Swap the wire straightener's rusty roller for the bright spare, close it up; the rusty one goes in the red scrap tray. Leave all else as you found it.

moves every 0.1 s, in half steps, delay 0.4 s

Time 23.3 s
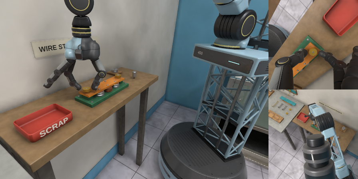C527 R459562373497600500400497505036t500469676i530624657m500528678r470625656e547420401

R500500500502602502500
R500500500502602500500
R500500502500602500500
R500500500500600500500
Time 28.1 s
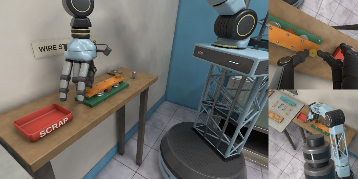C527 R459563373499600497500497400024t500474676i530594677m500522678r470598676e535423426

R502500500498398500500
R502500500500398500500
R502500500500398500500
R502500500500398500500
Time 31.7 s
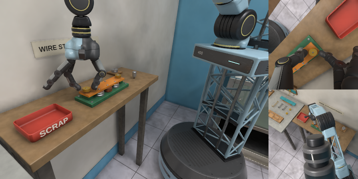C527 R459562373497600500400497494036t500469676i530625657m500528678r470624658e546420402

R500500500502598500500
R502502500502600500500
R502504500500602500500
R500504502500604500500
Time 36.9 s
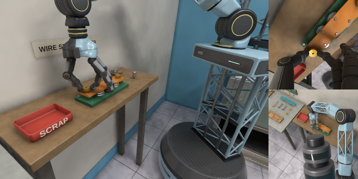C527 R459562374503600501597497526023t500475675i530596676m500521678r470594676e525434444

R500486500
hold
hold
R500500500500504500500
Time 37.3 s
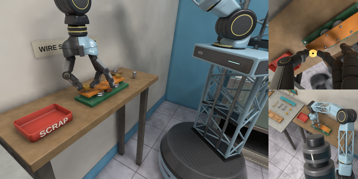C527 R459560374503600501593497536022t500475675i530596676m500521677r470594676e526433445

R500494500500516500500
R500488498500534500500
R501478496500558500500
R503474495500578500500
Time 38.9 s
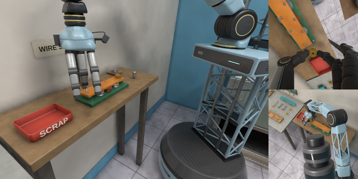C527 R459553363501600496526496404022t500475675i530596676m500521677r470594676e536423422

R486528499500598502500
R492530498502598502500
R495532497502598500500
R494534499500596500500
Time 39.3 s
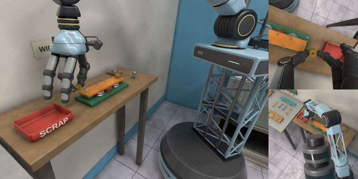C527 R454557362499600497457497410022t500475675i530596676m500521677r470594676e537425413

R496532501500596502500
R498530500502596502500
R500532498502592500500
R498528498500582500500
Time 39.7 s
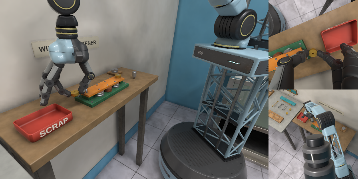C527 R452564361497600499409497459022t500475675i530596676m500521677r470594676e539428402

R500520500500562502500
R502516500502538502500
R500516500502516500500
R498514500500504500500
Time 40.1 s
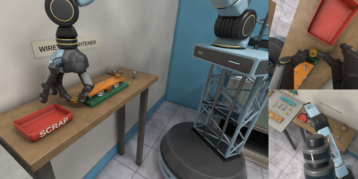C527 R451570361497600501403497525022t500475675i530596676m500521677r470594676e540433392

R500508502
hold
hold
R500500500t500510497m500483494
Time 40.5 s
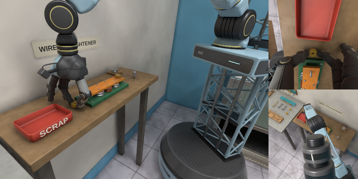C527 R451574361497600502412496548022t500475675i530596676m500521677r470594676e540435388

R500500500500502500500t500504499m500493498
Rt500499500m500500501
R502496500500502500500m500501500
R502484500500512500500t500499500
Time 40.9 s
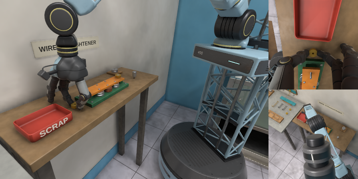C527 R451574361497600502412496548022t500476675i530596676m500521678r470594676e540435389

R504468501500528500500t500499500m500500499
R510446508500554500500t500498500i500502499m500502499r500502499
R520432521502580500500t500493500i500508496m500507499r500509496
R537434537502596500500t500494500i500517490m500507500r500516492
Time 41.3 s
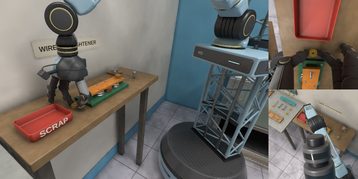C527 R451573361497600502414497551026t500474675i530596676m500523678r470594676e541434388

R555448549500602500500i500516490r500521488
R566468562500606500500i500516489r500519487
R570480571502610500500i500514490r500514490
R567490576502612498500i500511492r500508493
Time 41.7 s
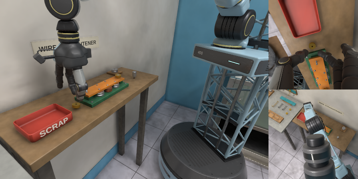C527 R456561365498600503451496587035t500469675i530603673m500528677r470602672e550427385

R562490581502610498500r500505496
R554492588500610498500
R548490590500610498500i500502498
R541492595502610498500
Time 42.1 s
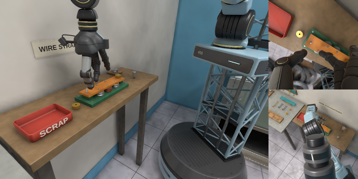C527 R470556379500600503527497596039t500468675i530622659m500530678r470622659e562418383

R534492596502610498500
R529498590502602498500
R525502583502592498500
R517510561502570498500e494518480
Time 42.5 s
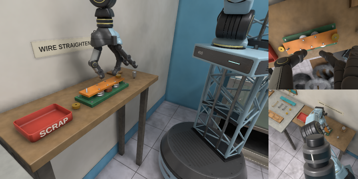C527 R480554397503600501588497548039t500468675i530622659m500530678r470625657e568414383

R513516536500548500500e495530466
R505514515500524500500e496526471
hold
hold
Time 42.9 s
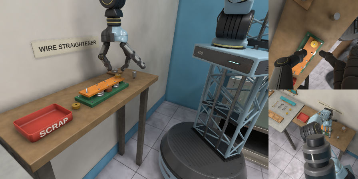C527 R485555414504600499599496484039t500468675i530622659m500530678r470625657e568415381

hold
hold
R500510500t500499500i500502498
R500522500t500502500i500501499m500496499r500499501
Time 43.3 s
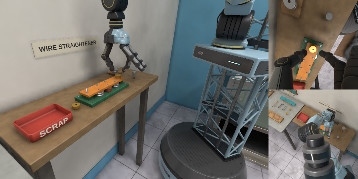C527 R486556416503600498596496473039t500468675i530622659m500530678r470625657e567418378

R500526500t500500501i500502498m500499500r500500499
R502524500t500501500m500498500r500499500
R502518502t500505499i500501499m500493499r500498502
R500516500t500503500i500503497m500499501r500503497
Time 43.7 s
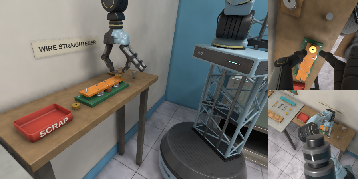C527 R486559416504600499596496474039t500468675i530622660m500529678r470625657e566419377

R500510500t500506501m500497501
R500506500t500504501m500497501
Rt500504500m500495500
Rm500498500
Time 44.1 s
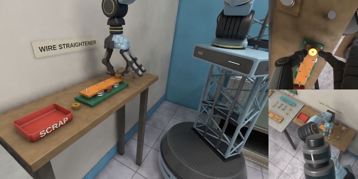C527 R486563416504600499596496474031t500471675i530621661m500525677r470620661e564421377

Rt500504498i500503497m500495498r500503497
Rt500507497i500499500m500490496r500499500
R500500500500496500500t500510497i500495504m500486495r500496503
R500498500500470500500t500509497i500493505r500494505
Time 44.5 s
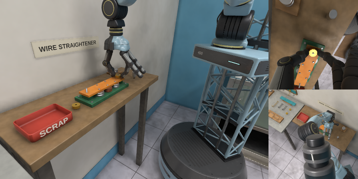C527 R486564416503600499596496474025t500474676i530621661m500523678r470620661e564421377

R500498500500440500500i500495504r500495504
R500498500500414500500t500509497i500497502r500497502
R500498500500402500500i500499500r500497502
R502498500500396500500i500499501
R502498502500396500500i500496502m500487495r500497502
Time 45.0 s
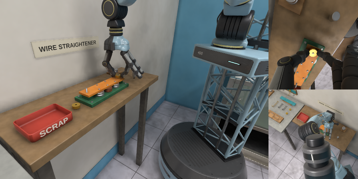C527 R486564416504600500600496495023t500475675i530610669m500521677r470612668e563420379

R500498502500396500500i500494503
R500498500498396500500i500496502
R502498500498396500500i500495503
R502498502500396500500i500494503
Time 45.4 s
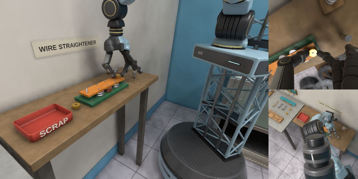C527 R486564416503600502578496562023t500475675i530608670m500521677r470609670e563414388

R500500500500396500500
R500500500500396500500
R500498502498396500500i500497501m500487496
R500498502500396500500
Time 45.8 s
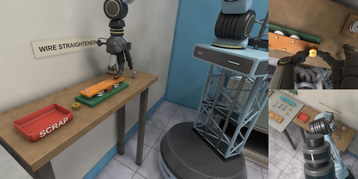C527 R486564416500600503514497599023t500475675i530601674m500521677r470607671e562409399

R500500502500396498500i500497501
R500500500500396498500
R500500500498396500500
R502500502498396500500
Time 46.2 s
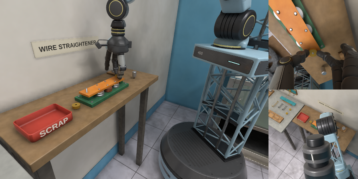C527 R485564416498600503442496582022t500475675i530596676m500521677r470607671e560406410

R500500502498396500500
R500500500498396500500
R500500500498396500500
R500500502500396500500
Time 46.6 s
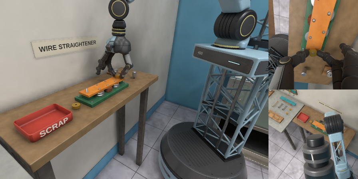C527 R485564416496600501402496520023t500475675i530594676m500521678r470607671e559404421

R500500500500398498500
R500500500498398498500
R500500500498396500500
R500500500498396500500
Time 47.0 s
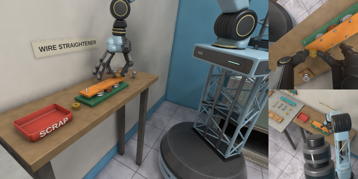C527 R485564416497600498415496447022t500475675i530594676m500521678r470607671e557403433

R502500500500396500500
R500500500500396500500
R500500500498394500500
R500500500498392500500
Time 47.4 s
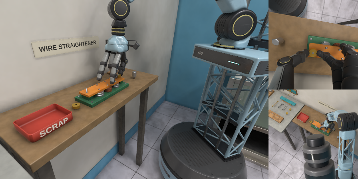C527 R486563416499600497473497404023t500475675i530594676m500521678r470607671e554405444

R500500500498392500500
R500500500500392500500
R500500500500390500500
R500500500500390500500
